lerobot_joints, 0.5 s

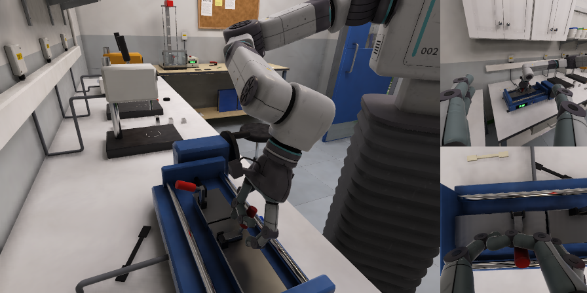R joints 53 57 -64 88 -131 77 -13, 561 -396 981, 27 -27 -92, -71 -71 0, 26, tips 0 -29 139, 12 -22 105, -12 51 147. L joints 12 39 -5 123 -79 52 -135, 443 96 1350, 38 -92 -7, -93 -38 -4, 126, tips 0 75 145, 12 -74 147, -12 -74 147. Torso joints 425. Camera 888 -318 1316, -83 -33 -44, -38 93 3
{"right_j1.pos": 53.1, "right_j2.pos": 57.2, "right_j3.pos": -64.4, "right_j4.pos": 88.1, "right_j5.pos": -131.0, "right_j6.pos": 76.7, "right_j7.pos": -13.2, "right_grip.pos": 21, "right_thumb_x.pos": 0.0, "right_thumb_y.pos": -28.6, "right_thumb_z.pos": 138.7, "right_index_x.pos": 11.5, "right_index_y.pos": -21.6, "right_index_z.pos": 105.4, "right_middle_x.pos": -11.5, "right_middle_y.pos": 50.9, "right_middle_z.pos": 146.6, "left_j1.pos": 12.0, "left_j2.pos": 38.6, "left_j3.pos": -5.1, "left_j4.pos": 123.0, "left_j5.pos": -78.7, "left_j6.pos": 52.5, "left_j7.pos": -134.6, "left_grip.pos": 100, "left_thumb_x.pos": 0.0, "left_thumb_y.pos": 75.2, "left_thumb_z.pos": 145.4, "left_index_x.pos": 11.5, "left_index_y.pos": -74.1, "left_index_z.pos": 146.5, "left_middle_x.pos": -11.5, "left_middle_y.pos": -74.1, "left_middle_z.pos": 146.5, "t1.pos": 425.1}

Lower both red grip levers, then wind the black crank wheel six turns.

{"right_j1.pos": 53.0, "right_j2.pos": 57.4, "right_j3.pos": -64.4, "right_j4.pos": 89.4, "right_j5.pos": -130.9, "right_j6.pos": 77.3, "right_j7.pos": -12.3, "right_grip.pos": 22, "right_thumb_x.pos": 0.0, "right_thumb_y.pos": -28.5, "right_thumb_z.pos": 139.6, "right_index_x.pos": 11.5, "right_index_y.pos": -19.4, "right_index_z.pos": 107.7, "right_middle_x.pos": -11.5, "right_middle_y.pos": 50.7, "right_middle_z.pos": 146.6, "left_j1.pos": 11.9, "left_j2.pos": 38.6, "left_j3.pos": -5.0, "left_j4.pos": 123.1, "left_j5.pos": -78.7, "left_j6.pos": 52.4, "left_j7.pos": -134.6, "left_grip.pos": 100, "left_thumb_x.pos": 0.0, "left_thumb_y.pos": 75.2, "left_thumb_z.pos": 145.4, "left_index_x.pos": 11.5, "left_index_y.pos": -74.1, "left_index_z.pos": 146.5, "left_middle_x.pos": -11.5, "left_middle_y.pos": -74.1, "left_middle_z.pos": 146.5, "t1.pos": 425.0}
